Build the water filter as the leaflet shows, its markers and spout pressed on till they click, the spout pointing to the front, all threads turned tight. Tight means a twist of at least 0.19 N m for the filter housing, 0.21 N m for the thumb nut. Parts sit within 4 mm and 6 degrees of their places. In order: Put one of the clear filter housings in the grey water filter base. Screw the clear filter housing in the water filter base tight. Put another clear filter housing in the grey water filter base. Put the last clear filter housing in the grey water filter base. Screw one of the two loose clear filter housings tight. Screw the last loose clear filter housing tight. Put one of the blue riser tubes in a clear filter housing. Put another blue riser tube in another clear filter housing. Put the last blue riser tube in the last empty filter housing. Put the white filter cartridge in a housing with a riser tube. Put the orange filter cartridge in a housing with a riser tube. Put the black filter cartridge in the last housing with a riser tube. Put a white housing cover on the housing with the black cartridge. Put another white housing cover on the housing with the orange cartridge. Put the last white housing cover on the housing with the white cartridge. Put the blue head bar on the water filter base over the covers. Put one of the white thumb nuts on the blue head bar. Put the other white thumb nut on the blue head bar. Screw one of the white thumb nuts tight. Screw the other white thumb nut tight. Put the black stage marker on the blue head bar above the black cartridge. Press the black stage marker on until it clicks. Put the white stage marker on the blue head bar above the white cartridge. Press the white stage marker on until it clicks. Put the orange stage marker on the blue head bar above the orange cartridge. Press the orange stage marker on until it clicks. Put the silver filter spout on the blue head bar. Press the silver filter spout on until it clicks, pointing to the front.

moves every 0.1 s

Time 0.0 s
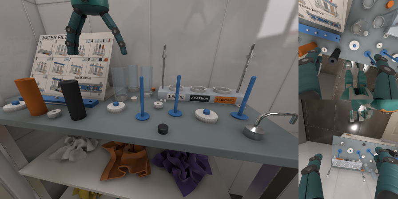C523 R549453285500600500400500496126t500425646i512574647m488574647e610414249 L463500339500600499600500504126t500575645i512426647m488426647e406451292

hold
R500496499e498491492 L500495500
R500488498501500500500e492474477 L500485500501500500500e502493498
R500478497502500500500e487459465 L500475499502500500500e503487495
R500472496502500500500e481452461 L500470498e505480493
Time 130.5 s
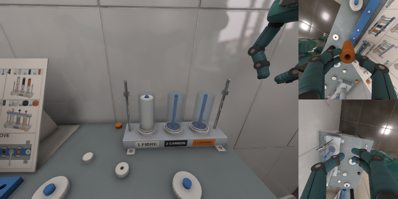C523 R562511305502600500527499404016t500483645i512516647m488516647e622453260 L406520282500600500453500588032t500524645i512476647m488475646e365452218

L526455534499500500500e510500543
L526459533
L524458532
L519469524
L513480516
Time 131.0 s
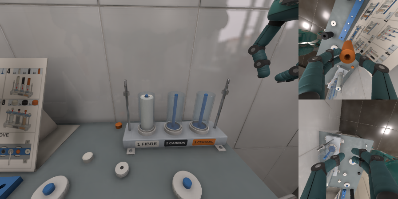C523 R562511305501600499527499404016t500483645i512516647m488516647e622452261 L418500298500600499453501588032t500524645i512476647m488475646e371451239

L506491507
hold
L499500500
hold
hold
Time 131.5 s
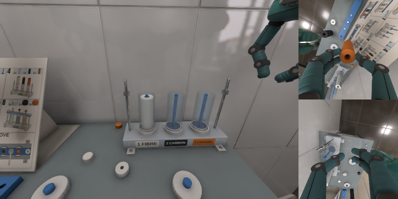C523 R562511305501600499527499404016t500483645i512516647m488516647e622452261 L419499299500600499453501588032t500524645i512476647m488475646e373451242

hold
B500499500
B498495500
B496489500
B494484500
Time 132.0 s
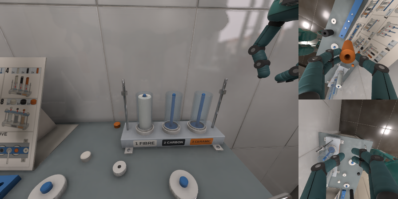C523 R562511305502600499527499404016t500483645i512516647m488516647e621452261 L419499299500600499453501588032t500524645i512476647m488475646e372451242

B493479500
B491474500
B490470500
B489468500
B488466499
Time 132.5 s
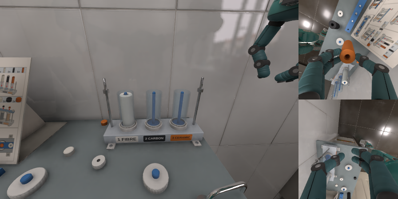C523 R562511305502600499527499404016t500483645i512516647m488516647e620452261 L419499299500600499453501588032t500524645i512476647m488475646e371451242

B488464499
B488463500
B488465500
B488466500
B489469500
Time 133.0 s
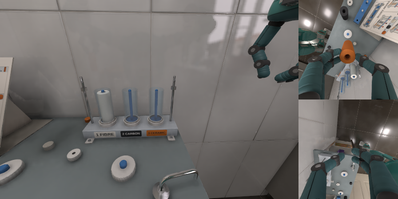C523 R562511305501600499527499404016t500483645i512516647m488516647e620452261 L419499299500600499453501588032t500524645i512476647m488475646e371451242

B490472500
B492475500
B493480500
B495485500
B497491500
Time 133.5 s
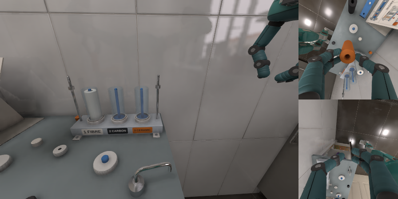C523 R562511305501600499527499404016t500483645i512516647m488516647e621452261 L419499299500600499453501588032t500524645i512476647m488475646e372451242

B499496500
B500497500
B501493500
B501487500
B502481500
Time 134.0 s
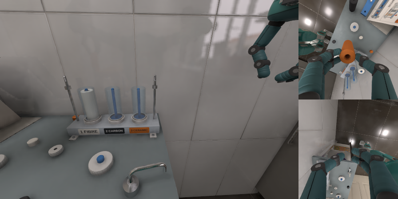C523 R562511305502600499527499404016t500483645i512516647m488516647e621452261 L419499299500600499453501588032t500524645i512476647m488475646e372451242

B503476500
B503472500
B503469500
B504467500
B504465500
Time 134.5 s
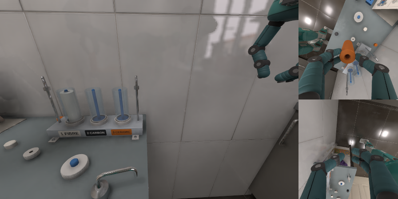C523 R562511305502600499527499404016t500483645i512516647m488516647e620452261 L419499299500600499453501588032t500524645i512476647m488475646e371451242

B504464500
B504464500
B504466500
B504468500
B503470500
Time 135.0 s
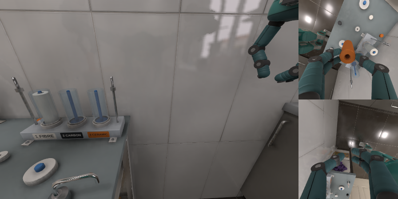C523 R562511305501600499527499404016t500483645i512516647m488516647e620452260 L419499299500600499453501588032t500524645i512476647m488475646e371451242

B503473500
B502478500
B502483500
B501488500
B501494500
